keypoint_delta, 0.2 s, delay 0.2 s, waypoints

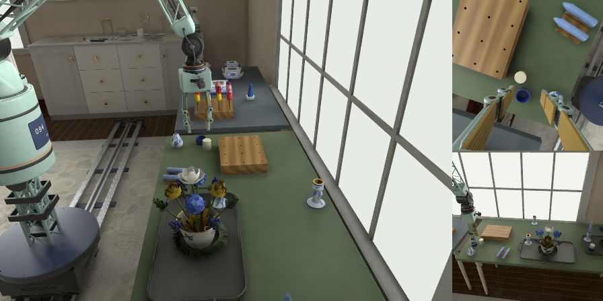R -135 587 1308, -1 100 1, -96 0 -27, 70. Base. Camera 689, -1 48 88, 100 3 0

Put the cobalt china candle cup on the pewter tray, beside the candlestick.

R502522531499500502501500494 B500500500
